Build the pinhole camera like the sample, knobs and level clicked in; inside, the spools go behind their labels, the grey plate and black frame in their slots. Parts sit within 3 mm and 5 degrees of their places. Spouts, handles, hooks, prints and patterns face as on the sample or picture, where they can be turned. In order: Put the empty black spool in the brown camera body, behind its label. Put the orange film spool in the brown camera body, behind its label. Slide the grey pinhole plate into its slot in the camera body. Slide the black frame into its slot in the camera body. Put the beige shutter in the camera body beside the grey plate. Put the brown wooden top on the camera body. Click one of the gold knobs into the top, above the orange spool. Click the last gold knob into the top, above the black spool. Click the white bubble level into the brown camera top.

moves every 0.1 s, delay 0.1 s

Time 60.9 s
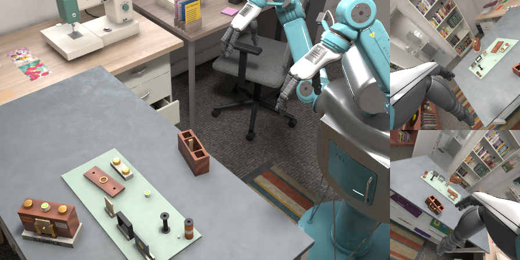C542 R533678547500600500416500445096t515488623i521606624m504606625e582676608 L558654449500600500584500555096t515512623i521394624m504394625e622660444

hold
B504502505
B513508517
B525516532
B536523546
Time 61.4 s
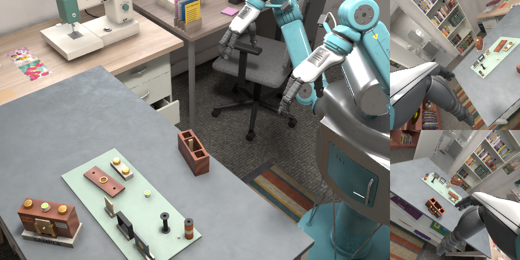C542 R530678535500600500419500441096t515488623i521606624m504606625e575676598 L559653439500600499581500559096t515512623i521394624m504394625e624660436

B544529556
B547532561
B547532562
B544529558
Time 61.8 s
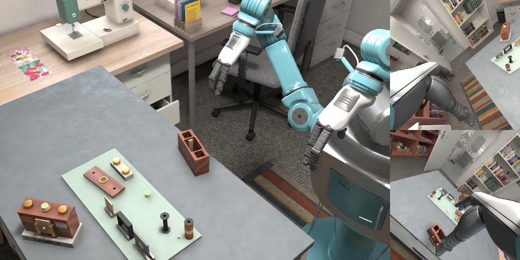C542 R520678487500600500431500427096t515488623i521606624m504606625e554676558 L567654397500600500568500573096t515512623i521394624m504394625e631660408

B538525549
B528518536
B516510521
hold
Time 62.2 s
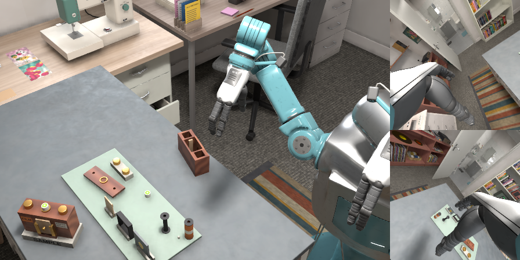C542 R519678456500600501440500420096t515488623i521606624m504606625e544676530 L576654371500600501560500580096t515512623i521394624m504394625e638660390

hold
hold
hold
hold
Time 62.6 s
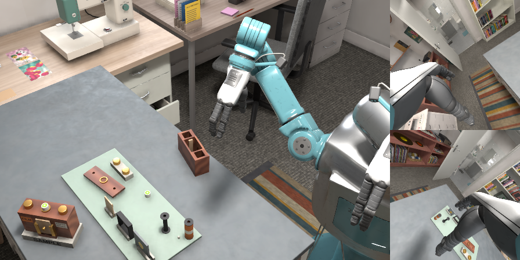C542 R519678457500600500440500420096t515488623i521606624m504606625e544676531 L576654373500600500560500580096t515512623i521394624m504394625e638660391

hold
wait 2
Ri498500500m500487500
Ri496500500m500461491
Ri495500500m501443468
